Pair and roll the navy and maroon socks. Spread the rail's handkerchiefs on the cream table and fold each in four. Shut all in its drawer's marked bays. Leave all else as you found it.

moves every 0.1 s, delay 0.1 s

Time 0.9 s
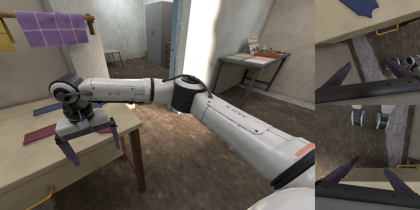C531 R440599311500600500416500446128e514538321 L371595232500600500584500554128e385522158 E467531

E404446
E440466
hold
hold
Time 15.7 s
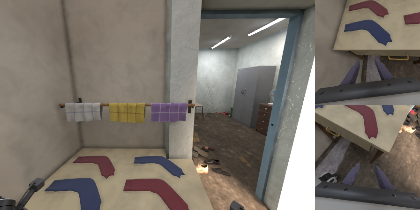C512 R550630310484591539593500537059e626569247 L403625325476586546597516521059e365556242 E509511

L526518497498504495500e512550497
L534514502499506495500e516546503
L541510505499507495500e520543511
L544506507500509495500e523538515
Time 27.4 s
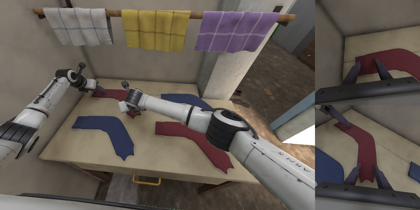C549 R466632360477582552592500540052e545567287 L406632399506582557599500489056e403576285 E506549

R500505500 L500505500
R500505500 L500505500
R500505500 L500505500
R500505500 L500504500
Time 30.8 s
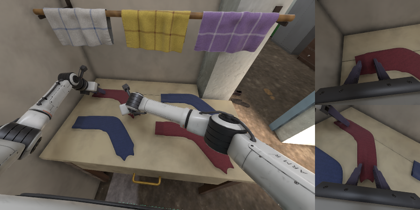C549 R466636361477582553592500540043e545569287 L405636399506582557599500489041e404577285 E506549

hold
hold
hold
hold
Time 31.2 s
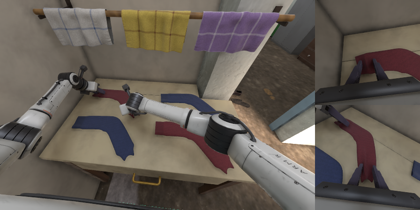C549 R465636360477581553592500540037e545569286 L405636399506582557599500489041e404576286 E506549

R500502500499500500494 L500503499500500500494
hold
L500503500499500500494
hold
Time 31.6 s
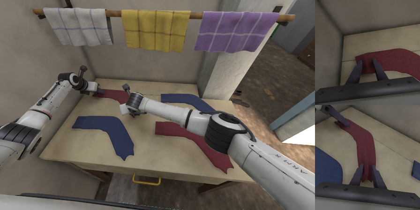C549 R466636360477582553592500540032e545569287 L406636399506581558599500489041e404577285 E506549

hold
L499503500500500500497
hold
hold
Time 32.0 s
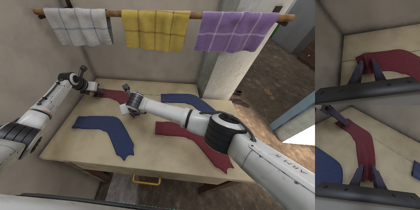C549 R465636360477582553592500540032e545569287 L405636399506582558599500489032e404577286 E506549

hold
hold
hold
L500503499499500500503
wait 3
L499503500500500500497
hold
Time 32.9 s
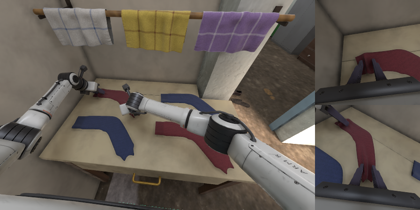C549 R465636360477582553592500540032e545569286 L406636399507582557599500489035e404577285 E506549

hold
hold
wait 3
L500503500499500500503
hold
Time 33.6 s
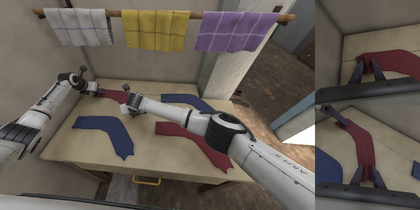C549 R465636360477582553592500540032e545569287 L405636399507581558599500489032e404577285 E506549

hold
hold
hold
L500503500500500501497
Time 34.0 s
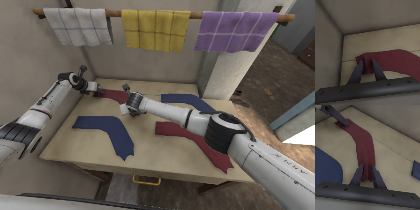C549 R465636360477582553592500540032e545569287 L405636399507582557599500489035e404577286 E506549

hold
hold
L500503500499500500509
hold
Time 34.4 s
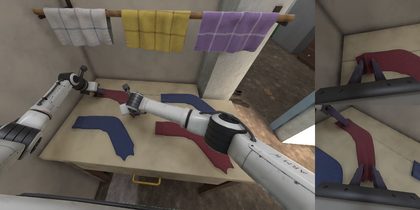C549 R465636360477582553592500540032e545569287 L406636399506582558599501489032e404577285 E506549

hold
hold
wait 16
R500502500500500500494 L500503499500500500494
hold
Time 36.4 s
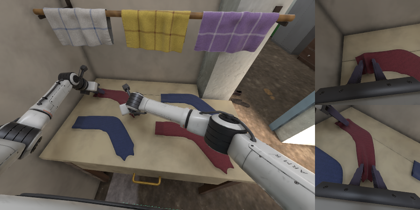C549 R465636360477582553592500540032e545569287 L406636399506582557599501489034e404577286 E506549

hold
L499503500499500500497
hold
R500502500499500500497
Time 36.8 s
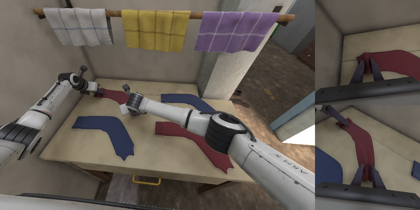C549 R465636360477581553592500540026e545569286 L406636399506582557599500489025e404577285 E506549

hold
hold
R500502500500500499494 L500503500500500500494
hold
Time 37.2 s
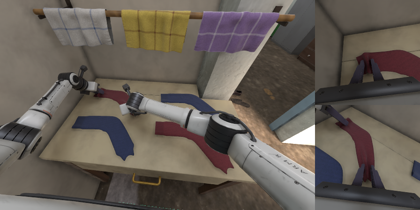C549 R466636360476582553592500540023e545569287 L406636399506582557599500489025e404577285 E506549

hold
R500502500499500500494 L499503500499500500494
hold
hold
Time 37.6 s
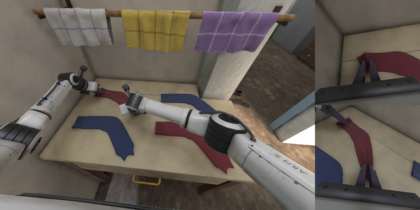C549 R465636360477582553591500540011e544569287 L406636399506582557599500489014e404577285 E506549

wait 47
R500502501500500500496 L499503500500500500495
hold
L499503500499500500495
hold
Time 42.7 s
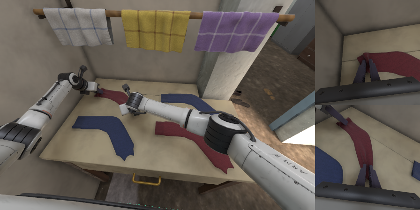C549 R465636361477582553591500540011e544569287 L405636399507582558599500489013e404577285 E506549

L500503500500500501497
hold
hold
L499503499499500500504
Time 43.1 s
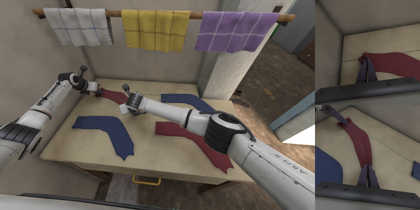C549 R465636361477582553591500540006e544569287 L406636399506581558599501488004e404577285 E506549

R501502500500501500497 L499503499499500500497
hold
hold
L500503500500500500497
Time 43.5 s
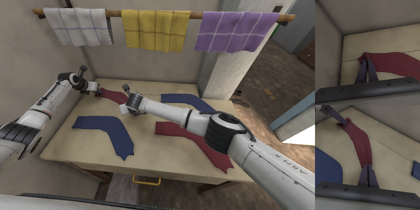C549 R465636360477581553592500540004e545569286 L406636399506582557599500488004e404577285 E506549

hold
R500502500499500500504
L499503500499499500497
hold
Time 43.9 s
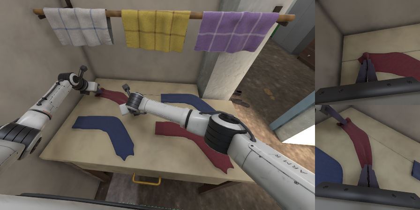C549 R465636361477582553592500540004e545569286 L406636399506581558599500489004e404577285 E506549

hold
L500503500500500500504
hold
hold
R503494497 L503494496
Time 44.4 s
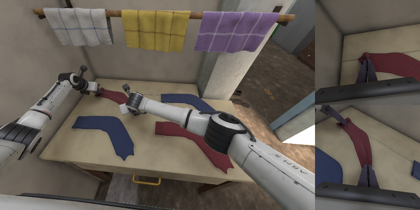C549 R465636361477582553592500540004e545569286 L406636399506581558599500489004e404577285 E506549

R506485493 L506485493
R507477492 L508477492
R508474491 L509474491499501500500
R510474490 L511475490
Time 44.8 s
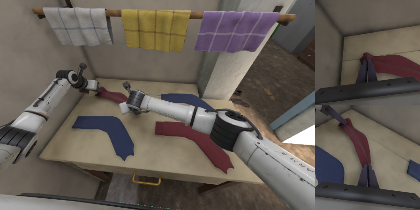C549 R467630358477582553592500540004e550568288 L408630396506582557599500489004e401577282 E506549

R511475489 L512475489
R512480488499500499500 L515479488
R514485488 L517485488
R517492487 L519493487
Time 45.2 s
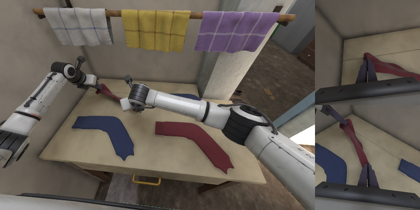C549 R472619353477582552592500540004e558565290 L414619391506582557599500488004e398577280 E506549

R519498486 L521498486
R520501485499499499500 L523500485
R522501485498500499500 L524501485
R524500484498500499500 L526501485
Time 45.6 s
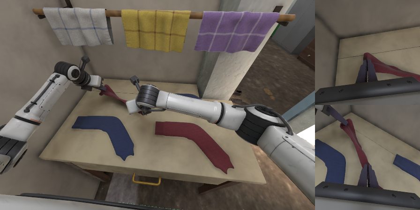C549 R480617347477582552592500540004e567565289 L423617385506582557599500489004e397579277 E506549

R525500484498500499500 L527500484
R527500484 L529500483
R528500483499500499500 L530500483
R530500482498500499500 L531500483
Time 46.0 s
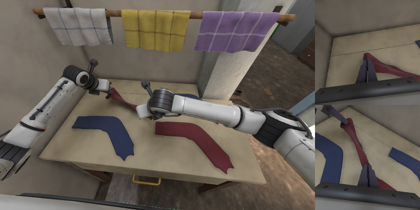C549 R492617340478584550592500540004e579566287 L435617378506582557599500488004e398583275 E506549

R532500482 L533500483
R533500482 L534500482
R534500482498500499500 L535500482
R536500482 L536500482
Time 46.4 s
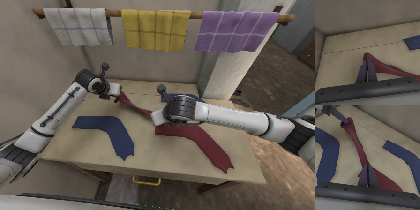C549 R506617331479585549592500540004e593566281 L449617370507582557599500488004e403587274 E506549

R537501482498500499500 L537501483
R537501482e534491478 L538500483e517506505
R538500482499500499500 L538500482
R538500482498500499500 L538500483
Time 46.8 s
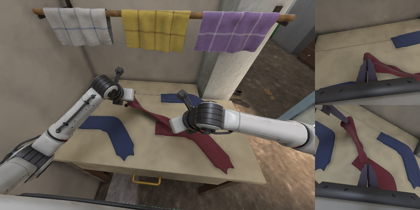C549 R522617323479586547592500540004e608564272 L465617362506582557599500488004e410590276 E506549

R539500483 L538500483
R539500484 L538499484
R538500483499500499500 L538499484
R538500484498500499500 L537500485
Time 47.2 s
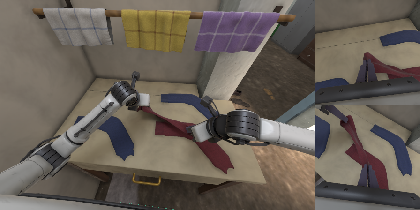C549 R537617316480587546592500540004e623559258 L480617355506582556599500488004e421593278 E506549

R537500485 L536501486
R536500486 L535500486
R535500486499500499500 L534500487
R533500487 L532500488
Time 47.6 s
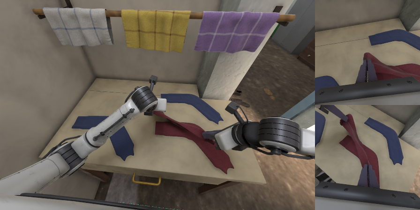C549 R555617309481587544592500540004e633552241 L498617347506582556599500488004e434595279 E506549

R531501489499500499500 L530500489
R528501490 L527500490e520498503
R524500491499500500500 L523500491e516497502
R514500494 L514500495
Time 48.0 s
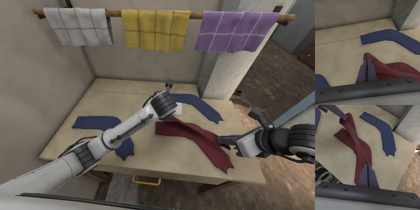C549 R569617303481588543592499540004e637543226 L512617342506582557599500489004e445595280 E506549

R505500498
L500500500
hold
hold
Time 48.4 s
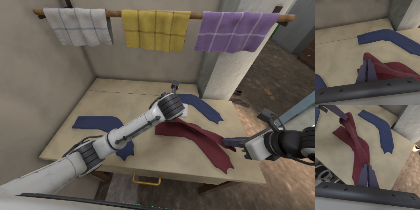C549 R573617302481588543592500540004e638541222 L515617341507582556599500488004e447594280 E506549

hold
hold
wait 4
R505500502 L506500502
R509501503 L513501504
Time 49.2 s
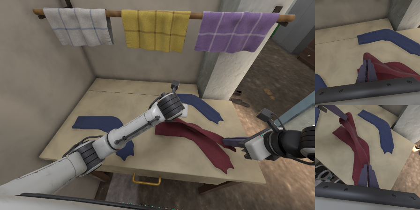C549 R573617302481588543592500540004e638541222 L515617341507582556599500488004e447594280 E506549

R512501504500499500500 L517501504
R512502503 L517501504
R512503503 L517502503
R511504502500499500500 L517503502
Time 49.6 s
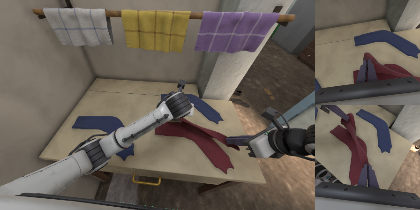C549 R577617303481588543591500541004e638539220 L522618343506582556599500488004e453593281 E506549

R510505501 L516503502501500499500
R509505500500499500500 L513504501
R506506500 L509505500
R503507499500499500500 L505506500
